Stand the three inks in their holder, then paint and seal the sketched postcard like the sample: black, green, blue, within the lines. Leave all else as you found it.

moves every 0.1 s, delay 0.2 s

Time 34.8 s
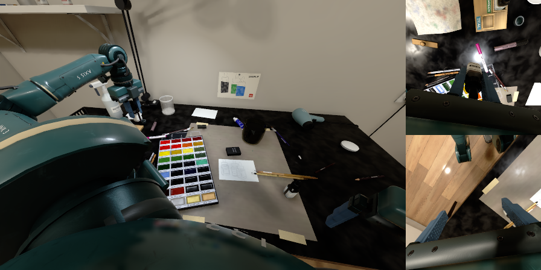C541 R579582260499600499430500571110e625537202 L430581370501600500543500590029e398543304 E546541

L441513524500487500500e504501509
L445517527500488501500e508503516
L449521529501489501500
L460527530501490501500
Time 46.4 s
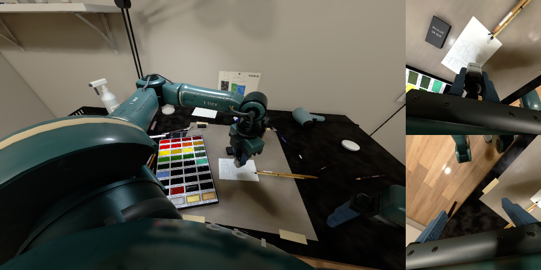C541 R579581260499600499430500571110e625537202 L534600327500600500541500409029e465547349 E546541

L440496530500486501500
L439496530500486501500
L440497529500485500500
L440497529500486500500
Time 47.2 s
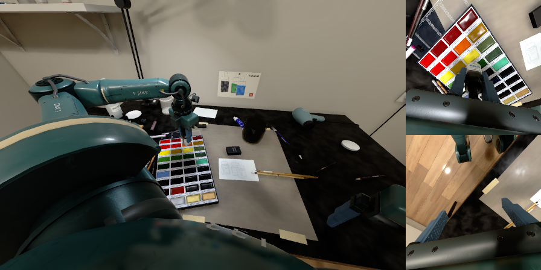C541 R579581260499600499430500571110e625537202 L480597352500600500576499435029e410541323 E546541

L440498530500486500500
L440498530501486500500
L439498530501486501500
L439498530500485501500
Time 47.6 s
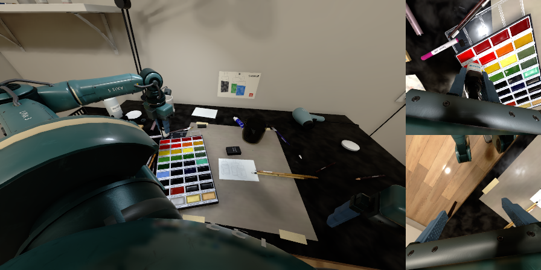C541 R579581260500600499430500571110e625537202 L458597363501600499587499450029e403540313 E546541

L440499530500486501500e496500493
L439499531500486501500e499502498
L440499530501486500500e501504503
L445501527500487500500
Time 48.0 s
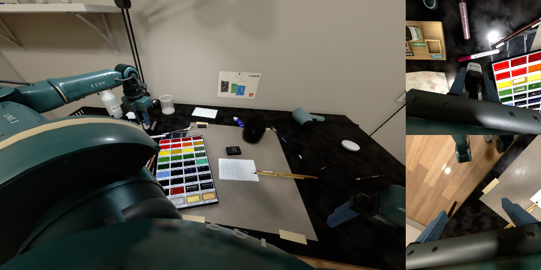C541 R579581260499600499430500571110e625537202 L430596377501600499596499471029e400539308 E546541

L453504524500488501500
L472511515500493501500
L491515507
L501511502
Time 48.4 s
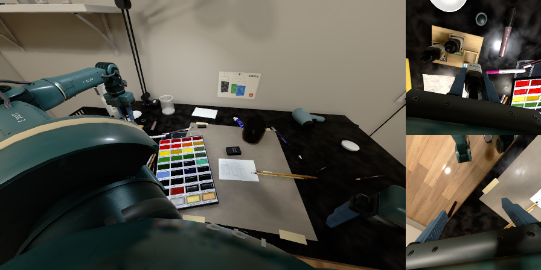C541 R579581260500600499430500571110e625537202 L411598386501600499599499487029e402540311 E546541

L502504500
hold
hold
hold
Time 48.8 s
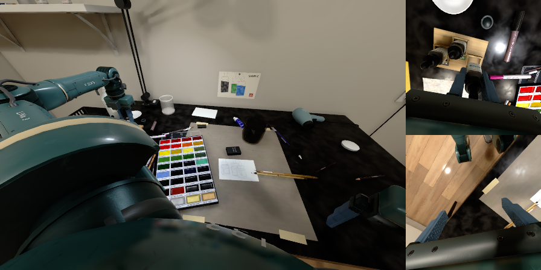C541 R579581260500600499430500571110e625537202 L411601386501600500599499487029e402540311 E546541

hold
hold
L501500500
hold
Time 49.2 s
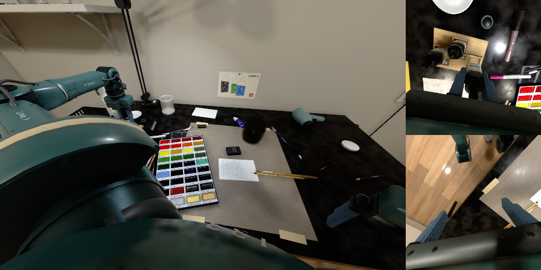C541 R579581260500600499430500571110e625537202 L411601386501600500599499487029e402540311 E546541

hold
hold
L500505500
L499511500
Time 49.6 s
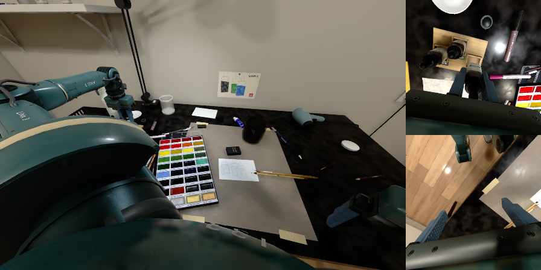C541 R579581260500600499430500571110e625537202 L411601386501600500599499487029e402540311 E546541

L499516499
L500517500
L500516500
L500514500
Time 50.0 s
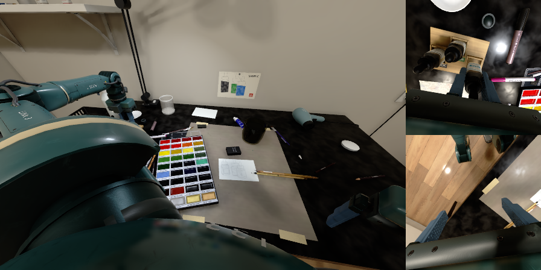C541 R579581260500600499430500571110e625537202 L411606386501600499599499487029e402540312 E546541

L500512500
L500509500
L500505500
hold
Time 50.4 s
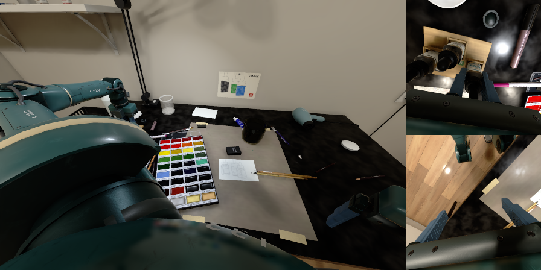C541 R579581260500600499430500571110e625537202 L411612386501600499599499487029e403541313 E546541

hold
L500500500500500500513
hold
hold
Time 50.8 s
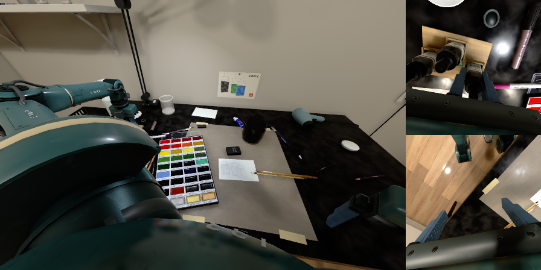C541 R579581260500600499430500571110e625537202 L411613386501600500599499487029e403541313 E546541

hold
hold
hold
hold
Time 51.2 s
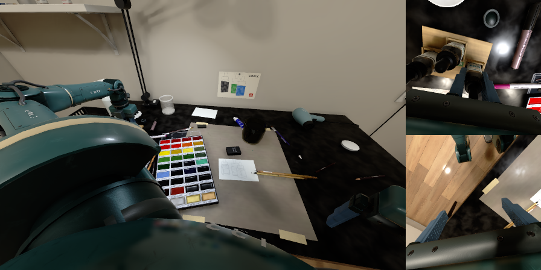C541 R579581260500600499430500571110e625537202 L411613386501600500599499487037e403541313 E546541

hold
L500499500
L500493500
L500485500
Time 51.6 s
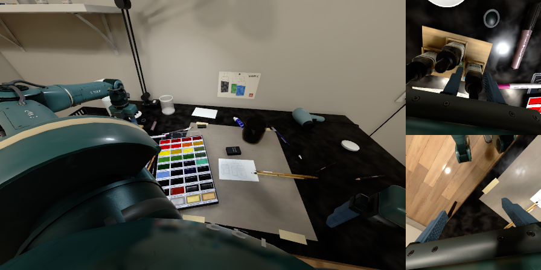C541 R579581260500600499430500571110e625537202 L411613386501600500599499487042e403541313 E546541

L500470500e497500495
L500457500e497501495
L500449500e498501496
L500451500
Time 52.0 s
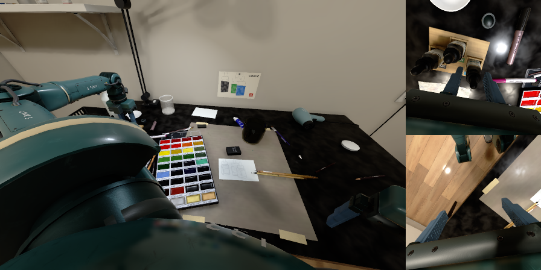C541 R579581260500600499430500571110e625537202 L411601386501600500599499487042e402540311 E546541

L500462500
L500477500
L500489500
hold
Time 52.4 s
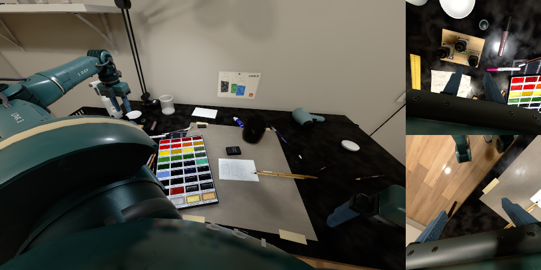C541 R579581260500600499430500571110e625537202 L411585386501600500599499487042e402540312 E546541

hold
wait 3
B501498502
B503495504
B505492508
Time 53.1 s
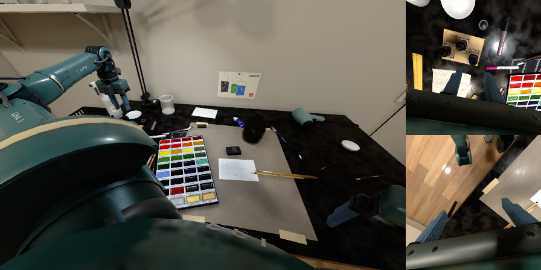C541 R579581260500600499430500571110e626537202 L411584386501600500599499487042e402540312 E546541

B506488511
B508485515
B510482518
B512479521
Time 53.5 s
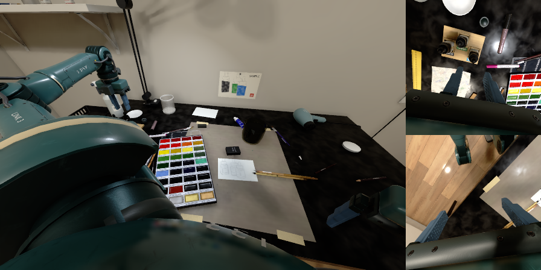C541 R579581260500600499430500571110e627537202 L411584386501600499599499487042e403540311 E546541

B514475523
B516473526
B517471529
B518469531
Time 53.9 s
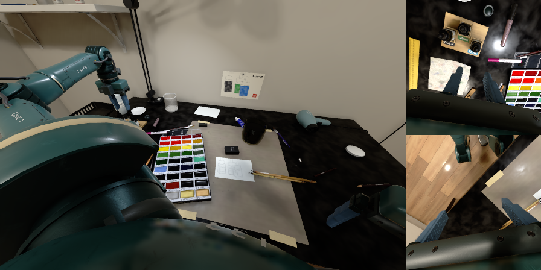C541 R579581260500600499430500571110e627537203 L411584386501600500599499487042e403540310 E546541

B520466533
B521464534
B522463536
B523462538
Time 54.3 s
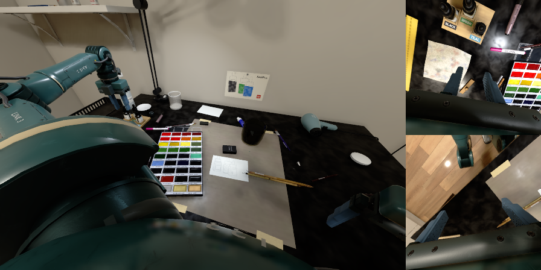C541 R579581260500600499430500571110e626537202 L411584386501600500599499487042e402540312 E546541

B523461539
B523460539
B523460539
B524459540
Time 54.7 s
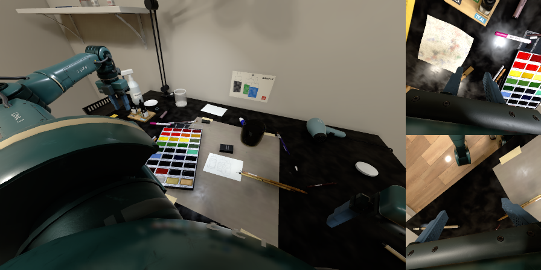C541 R579581260500600499430500571110e625537202 L411584386501600500599499487042e402540312 E546541

B524460540
B524461539
B523461538
B523462537
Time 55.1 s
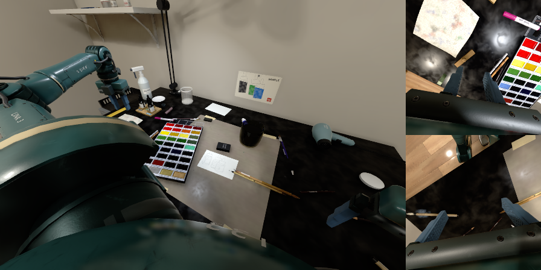C541 R579581260499600499430500571110e628537203 L411584386501600500599499487042e403540310 E546541

B521464536
B520466534
B519467533
B518469530
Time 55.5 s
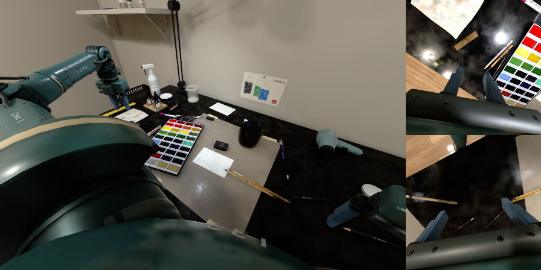C541 R579581260500600499430500571110e628537203 L411584386501600500599499487042e403540310 E546541

B517471528
B515474525
B513477522
B511480519
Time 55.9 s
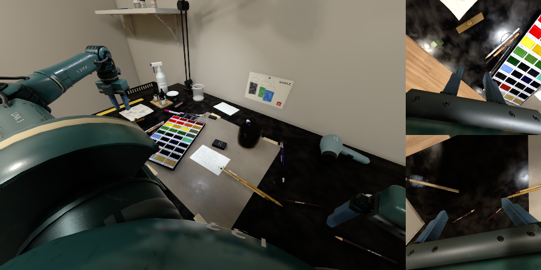C541 R579581260500600499430500571110e625537202 L411584386501600500599499487042e402540312 E546541

L500500500 B509483516
B508487514
B506490510
B504493507
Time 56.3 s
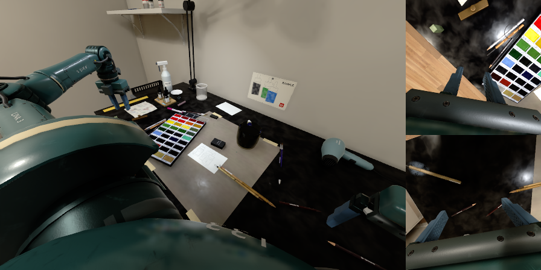C541 R579581260499600499430500571110e626537203 L411584386501600500599499487042e402540311 E546541

hold
hold
hold
hold
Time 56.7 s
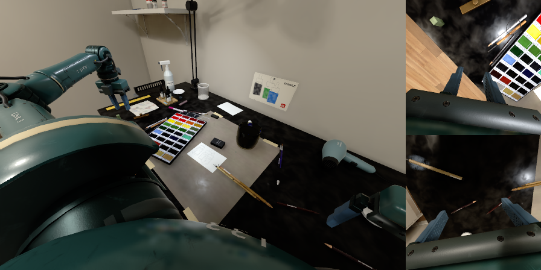C541 R579581260499600499430500571110e625537202 L411584386501600500599499487042e402540312 E546541

hold
R503493502 L507500496500500500494
R506484506 L515500491499499500500
R511470511 L529500482498498500500
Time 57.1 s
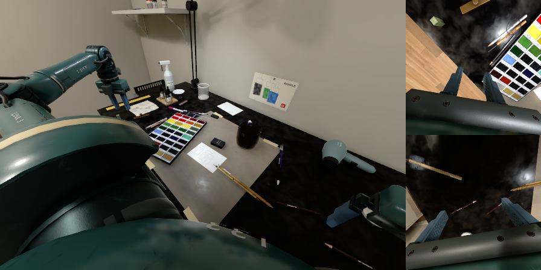C541 R579581260500600499430500571110e625536202 L411584386501600500599499487042e402540311 E546541

R517459517e496474505 L542500474497498500500
R526454525e492463507 L550500466497498500500
R532457531e490463510 L553500462497497500500
R536465535e489469513 L555501458496497500500
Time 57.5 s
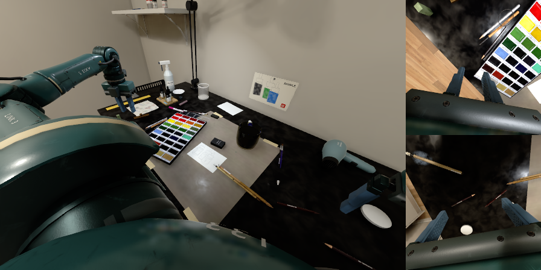C541 R583570265499600499430500571110e624531204 L422584379501600497599499489036e400539309 E546541

R536476534e489476517 L555501458496497500500
R529487527e492487515 L554501456496497500500
R519494518 L554501456496497500500
R509500508 L552502455496497500500e508503514
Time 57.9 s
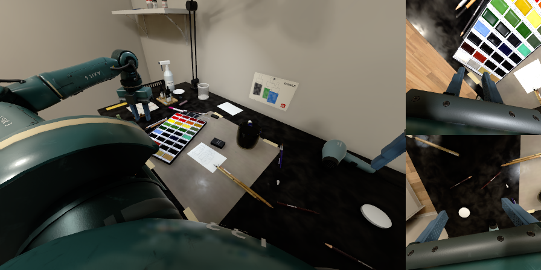C541 R598554280499600499430500571110e619517211 L447585361500600493600500494036e399539307 E546541

R503501503 L552502455496497500500e511505519
L552502454496497499500
L552502453496497499500
L551502453496497499500
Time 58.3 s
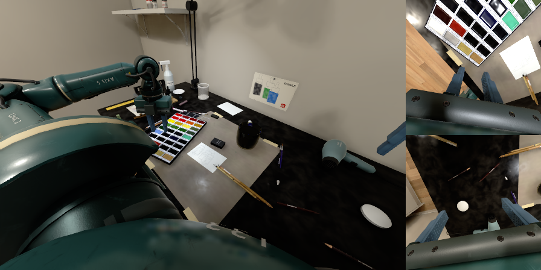C541 R602553283499600499430500571110e619517212 L465585345499599489600501497036e402540312 E546541

L550503452496497500500
L549503453496497500500
L549504452496497500500
L550504451496497499500e559506541
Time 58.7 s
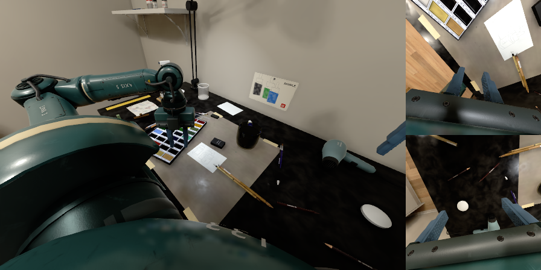C541 R602553283500600499430500571110e619517212 L486586326500599484600500501036e412541325 E546541

L549504451497497499500e565505537
R500500500 L549504451497497499500e575504531
L548506451496497499500
L549506450496497499500
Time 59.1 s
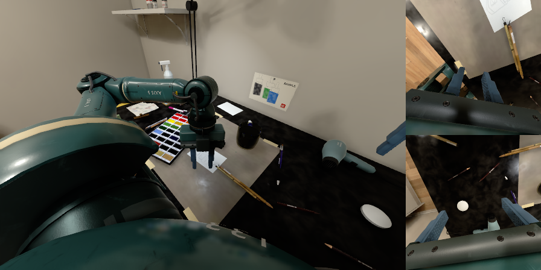C541 R602554283500600499430500571110e619517212 L509588304501598480600501506036e443544345 E546541

L548506449496497499500
L548506449496497499500
L548508449496497499500e578504489
L547508449496497499500e573504482
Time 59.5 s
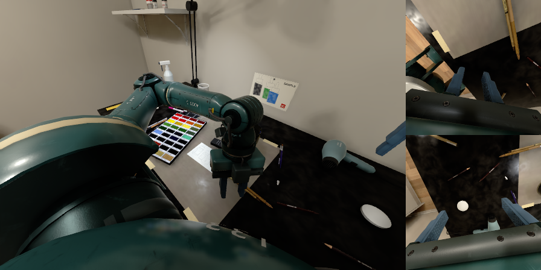C541 R602554283500600499430500571110e619517212 L526590286502597476600501509036e468547349 E546541

L546508449497497499500
L546509448497497499500
L546510447496497499500
L545511447496497499500
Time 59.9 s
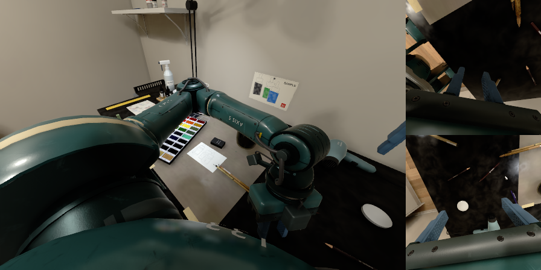C541 R602553283500600499430500571110e619516212 L544593266503596471599501513036e499548342 E546541

L544512448497497499500
L544513447497497498500
L543514448497497498500
L540514450497497498500
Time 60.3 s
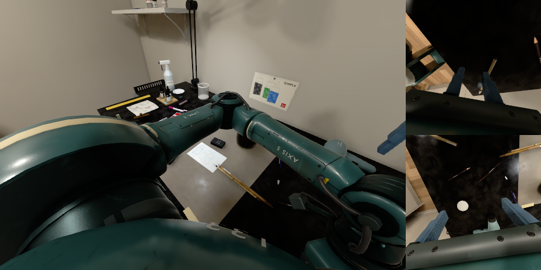C541 R602553283500600499430500571110e619516212 L563597244504594467598501517036e522552327 E546541

L535514454497497499500
L526510467498498499500
L518506479498499499500
L509503490
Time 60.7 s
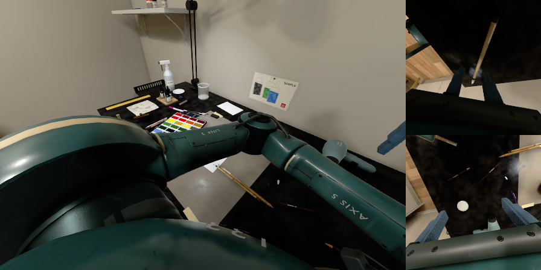C541 R602553283500600499430500571110e619516212 L580603222507593463598501522036e537556305 E546541

L503502497
hold
hold
L501500500
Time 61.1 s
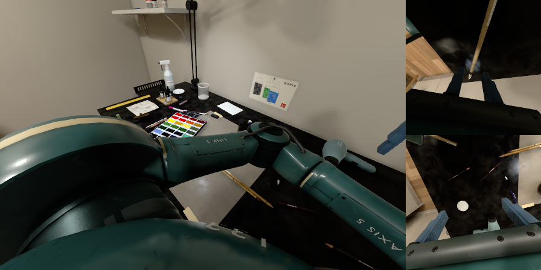C541 R602553283500600499430500571110e619516212 L583605218508592462598501522036e538557302 E546541

hold
L501503500
L500510501
L500519501
L501527501
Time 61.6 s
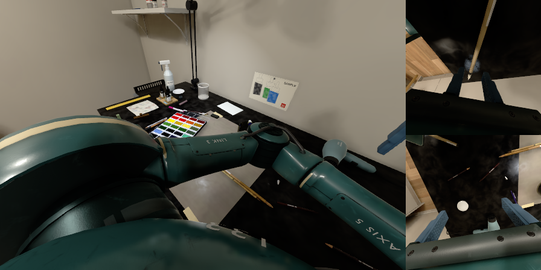C541 R602553283500600499430500571110e619516212 L583606218508592462598501522036e538558302 E546541

L500527500
L500520500
L500514500
L500511500
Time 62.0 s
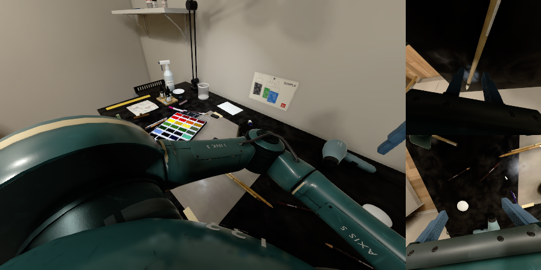C541 R602553283500600499430500571110e619516212 L583615218508592462598501522036e537562302 E546541

L500507500
L500503500
hold
L500500500500500500464
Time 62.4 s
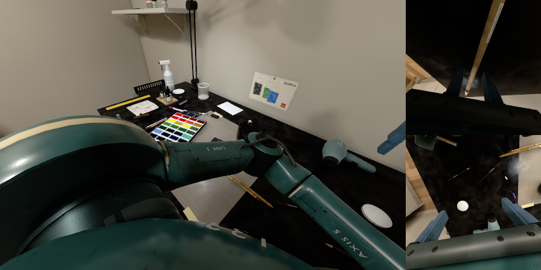C541 R602553283500600499430500571110e619516212 L583619218508592462598501522036e536564301 E546541

hold
hold
hold
hold
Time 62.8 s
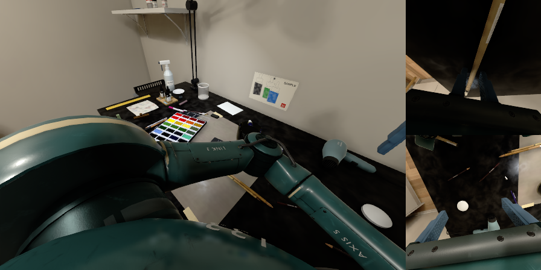C541 R602553283500600499430500571110e619516212 L583619218508592462598501522015e536564301 E546541

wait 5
L499500500
hold
hold
hold
L500493500
L499483501
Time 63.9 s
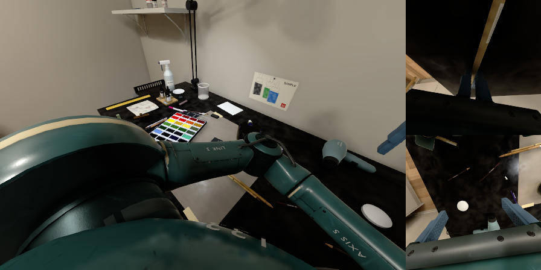C541 R602553283500600499430500571110e619516212 L583619218508592462598501522010e536564302 E546541

L493469504502502500500
L485458508503505500500
L475452516505509501500
L468453526507511501500
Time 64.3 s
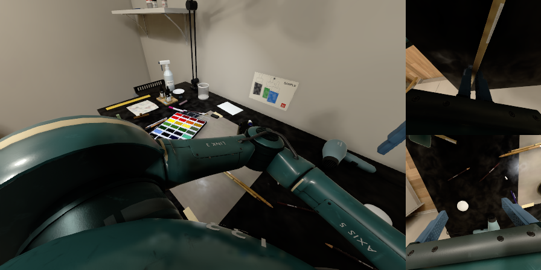C541 R602553283500600499430500571110e619516212 L581610219507593464598500520010e537561303 E546541

L466456535509513501500
L467459542510514501500
L470464548510516501500
L473468553510516500500
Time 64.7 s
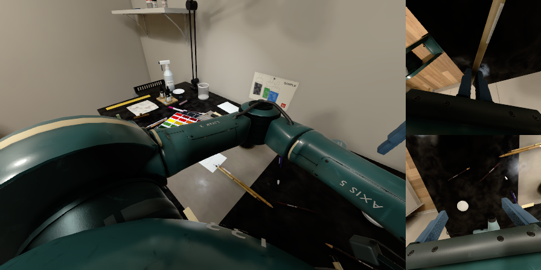C541 R602553283500600499430500571110e619517212 L568591231502596473600499504010e534548312 E546541

L476472557511516500500
L479476560511516499500
L482479563511517498500
L485482565511517497500e459478531
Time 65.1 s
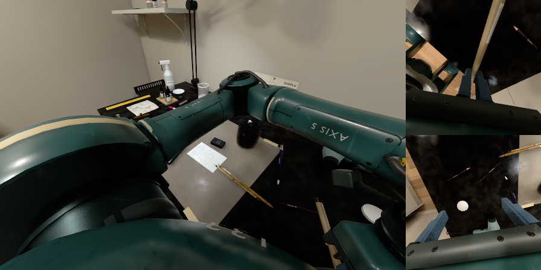C541 R602553283500600499430500571110e619517212 L557578252498599487598500482010e525538324 E546541

L487484566511517497500e455477529
L490486566510517496500e450476526
L492488567510517495500e449483522
R499500501500500500460 L495490568510517495500
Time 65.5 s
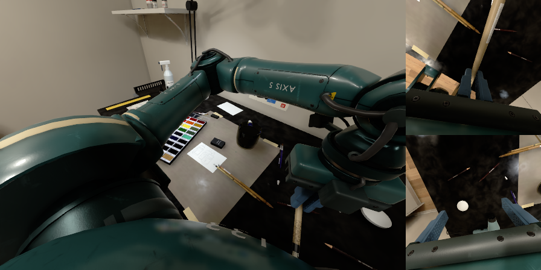C541 R602553283500600499430500571110e619517212 L551571282502600503590500456010e503528339 E546541

R494500503498502501460 L497492567510517494500
R486500506497506503460 L500493567509518493500
R472503513495511507460 L503495567509518492500
R459505519493515510460 L505497566508517492500
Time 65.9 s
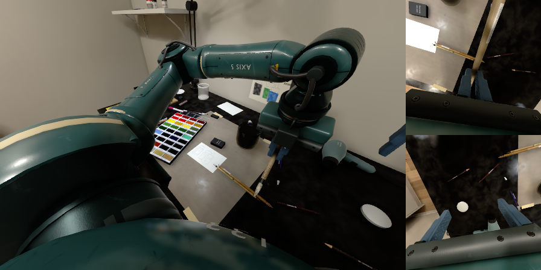C541 R599553284498600497432501574087e618516215 L549567310513598515576500435010e482528346 E546541

R449508524491519513460 L508499566508517492500
R444511526491521515460e483505536 L512499566508518491500
R443515527492522516460 L516500564507518490500
R442517528494522517460 L520502563506518490500
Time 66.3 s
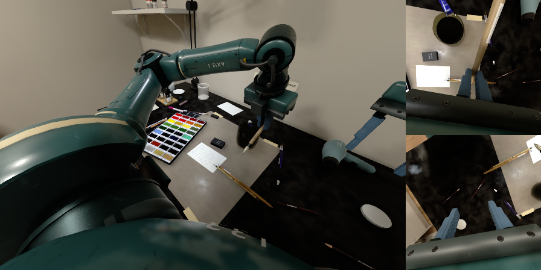C541 R580556293479597488453500588051e612518228 L552566337528594520558500418010e467534348 E546541

R443520529496522517460 L526504561505517490500e492509500
R445523529497522517467e492522520 L530508556505517489500
R447526528498521517500 L528518543504514491500e506513501
R448528528499520517500 L522531527502509494500
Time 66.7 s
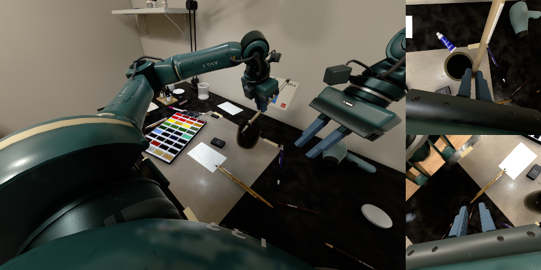C541 R556564304454588491483501599015e607525239 L561567363546587517536500407010e463537349 E546541

R451533527501520516500 L513539512501505497500
R454536527502520515500 L505537505
R457540525503518514500 L499530506500500499500
R461543524504517514500 L496521508
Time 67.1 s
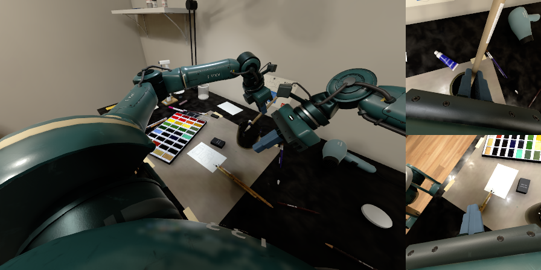C541 R535577315435576506511501599000e604538244 L566581371552584515527500404010e464545349 E546541

R465546522504516513500e493536504 L493512500
R468549520505515512500 L493506489
R473547517505513509500 L501500484
R479544514504512507500 L509498487
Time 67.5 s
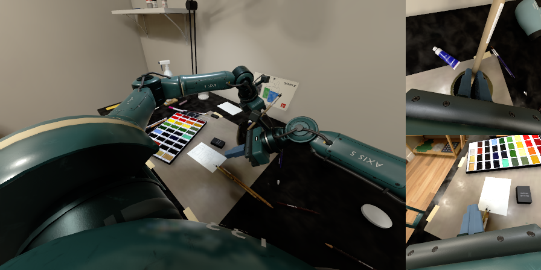C541 R520596324426562525533501594000e601553247 L564588370552584515528500404010e461547348 E546541

R487533510503508505500 L510489497
R493520506502505503500 L504477508
R497509502 L501465509
R499503501501501501500 L500459504
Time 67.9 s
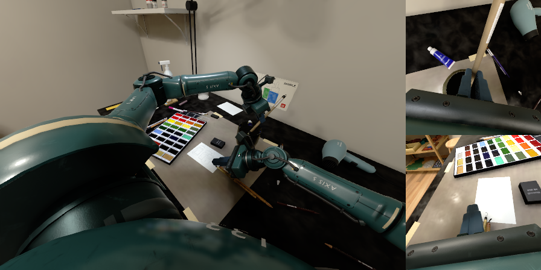C541 R513609329425555536544501590000e597563248 L567585368552584515528500404010e463547349 E546541

L500465500
L500476500
R500500500 L500489500
hold
